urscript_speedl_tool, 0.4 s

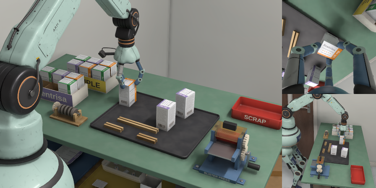R -52 747 1458, 1 100 0, 47 0 88, 51, tips 0 -33 147, 30 17 147, -29 17 147. Base. Camera 843, 0 48 88, 100 0 0

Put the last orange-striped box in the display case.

speedl(in_tool([0.000, 0.000, -0.022, 0.00, 0.00, 0.00]), a=5)
rq_move(193)
set_thumb([0.000, 0.008, -0.006])
set_index([-0.015, -0.008, -0.009])
set_middle([0.016, -0.009, -0.010])
set_base([0.000, 0.000, 0.000])
